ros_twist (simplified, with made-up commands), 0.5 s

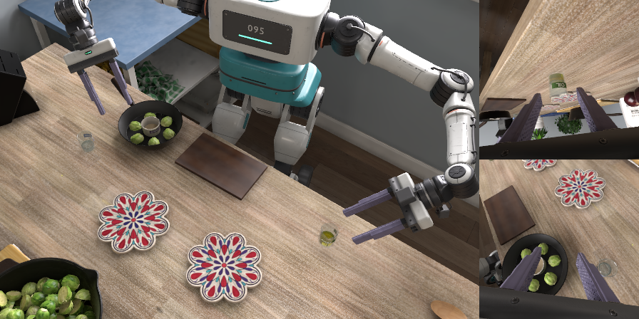R 453 -290 145, 27 48 -83, 63 -75 -23, 66. L 526 406 72, 41 -71 -57, 87 50 0, 66. Base. Camera 1140 329 978, -60 -22 -77, -37 93 3

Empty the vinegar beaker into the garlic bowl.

right_twist: {linear: {x: 0.038, y: -0.185, z: -0.117}, angular: {x: 0.08, y: -0.80, z: -0.37}}
right_gripper: {position: 0.066}
left_twist: {linear: {x: 0.000, y: 0.000, z: 0.000}, angular: {x: 0.00, y: 0.00, z: 0.00}}
left_gripper: {position: 0.066}
cmd_vel: {linear: {x: 0.000, y: 0.000}, angular: {z: 0.000}}
